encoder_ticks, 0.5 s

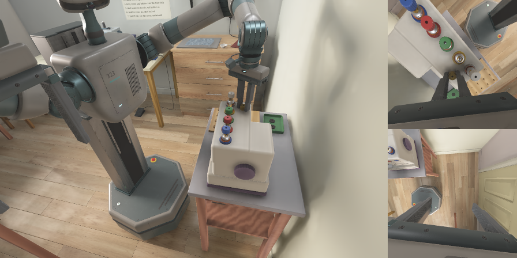R joints -2 123 30 107 -50 102 -149, 405 -447 472, 0 0 -100, 0 -100 0, 128. L joints 117 27 -110 100 -68 80 136, 591 114 263, 0 0 -100, -93 36 0, 23. Torso joints 625. Base. Camera 710 -507 693, -37 66 -66, 90 43 -7
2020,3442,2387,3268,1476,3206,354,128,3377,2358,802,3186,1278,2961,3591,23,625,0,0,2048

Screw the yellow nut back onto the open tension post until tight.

2020,3442,2387,3268,1476,3206,354,128,3419,2355,830,3153,1323,3015,3570,18,625,0,0,2048
